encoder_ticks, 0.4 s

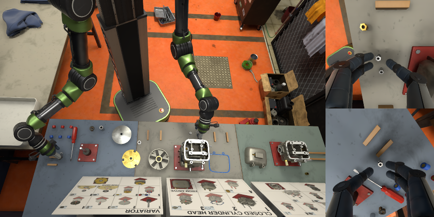R joints 67 11 82 40 -90 95, 324 -618 51, 0 0 -100, -94 -33 0, 25, tips 0 -22 145, 12 20 147, -12 20 147. L joints -7 10 82 21 -57 146, 580 125 37, 0 0 -100, 82 -58 0, 25, tips 0 22 145, 12 -21 146, -12 -21 146. Torso joints 712. Base. Camera 740 -253 1080, -34 23 -91, 48 88 4
2815,2177,2979,2504,1022,3125,25,0,-22,145,12,20,147,-12,20,147,1967,2159,2978,2287,1403,3707,25,0,22,145,12,-21,146,-12,-21,146,712,0,0,2048

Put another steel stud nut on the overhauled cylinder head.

2815,2177,2979,2504,1022,3125,26,0,-22,146,12,21,147,-12,21,147,1966,2162,2963,2289,1416,3702,25,0,22,145,12,-22,146,-12,-21,146,712,0,0,2048
